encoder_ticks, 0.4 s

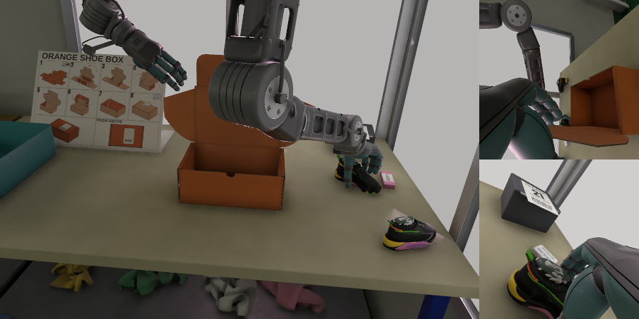R joints -20 12 -17 94 -6 -23 13, 398 -155 29, 20 5 -98, 95 23 21, 73, tips 15 3 125, 21 91 126, 4 91 125, -12 91 122. L joints -46 67 -82 136 -100 -54 35, -23 121 256, 65 5 -76, -13 99 -5, 65, tips 15 -7 124, 21 -87 125, 4 -87 125, -13 -87 121. Torso joints 578. Base. Camera -333 -773 495, 45 78 -43, 87 -49 4
1817,2180,1850,3116,1980,1790,2198,73,15,3,125,21,91,126,4,91,125,-12,91,122,1528,2806,1110,3595,906,1432,2447,65,15,-7,124,21,-87,125,4,-87,125,-13,-87,121,578,0,0,2048

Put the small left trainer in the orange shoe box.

1817,2180,1850,3117,1980,1789,2198,60,15,9,125,21,85,126,4,81,126,-12,82,122,1528,2806,1110,3595,907,1432,2446,65,15,-7,124,21,-86,125,4,-86,125,-12,-87,121,578,0,0,2048
